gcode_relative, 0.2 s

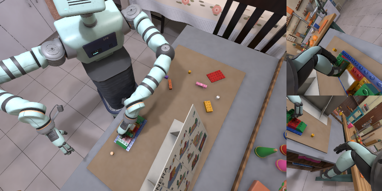R 520 -354 149, 0 0 -100, 100 0 0, 76, tips 12 -5 104, 17 84 105, 4 84 105. L 597 -112 72, 8 0 -100, -36 93 -3, 14, tips 13 -23 104, 16 -50 105, 4 -49 106. Base. Camera 802 -76 819, -41 17 -90, 50 86 -6

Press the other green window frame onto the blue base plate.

T1 G91 G1 X0.0 Y0.0 Z0.0 A0.0 B0.0 C0.0 S76.6
T2 G91 G1 X0.7 Y-0.2 Z1.1 A0.0 B0.0 C0.0 S17.5
T2 M100 (thumb) -0.1 3.1 0.3
T2 M100 (index) 0.0 -3.6 0.5
T2 M100 (middle) 0.0 -2.2 0.1
